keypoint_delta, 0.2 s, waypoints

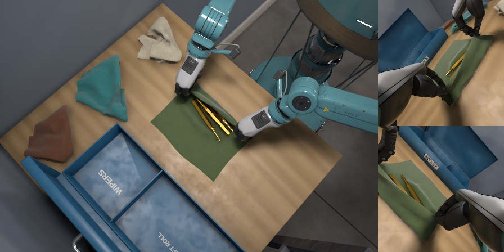R 7 872 383, 0 100 1, -63 1 -78, 0, tips 14 43 123, 19 55 125, 4 52 124. L 172 873 250, 2 100 0, 90 -2 44, 0, tips 17 -49 124, 21 -61 124, 3 -49 125. Base. Camera 1773, 1 96 29, 100 -1 0

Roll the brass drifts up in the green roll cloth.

R499500499505500506499500498t505528486i501480491m501492496 L500500499499500501499500501t500484493i500509497m501506497 B500500500
